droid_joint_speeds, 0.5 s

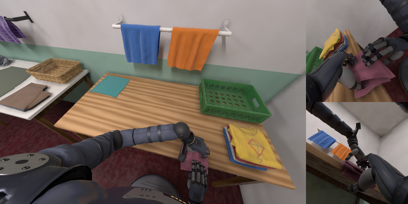R joints -7 35 -77 83 -121 -100 134, 283 -158 -10, 99 7 -14, 14 0 99, 77, tips 15 1 125, 21 93 126, 4 93 125, -12 93 122, -28 94 107. L joints 35 6 -69 99 46 -67 -19, 341 -161 24, 3 -3 -100, 4 100 -3, 73, tips 15 -3 124, 21 -91 125, 4 -91 124, -13 -92 122, -28 -93 108. Torso joints 699. Base. Head 14 48. Camera 126 19 629, 65 16 -74, 24 -97 0

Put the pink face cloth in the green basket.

[0.04, 0.01, 0.02, 0.03, 0.03, 0.05, -0.01, 0.24, 0.000, -0.003, 0.000, 0.000, -0.002, 0.000, 0.000, -0.002, 0.000, 0.000, -0.004, 0.000, 0.000, -0.002, 0.001, 0.00, 0.00, 0.00, 0.00, 0.00, 0.00, 0.00, 0.25, 0.000, 0.000, 0.000, 0.001, 0.002, 0.000, -0.002, 0.002, 0.002, 0.000, 0.000, 0.000, 0.000, 0.000, 0.000, 0.000, 0.000, 0.000, 0.000, 0.00, 0.00]
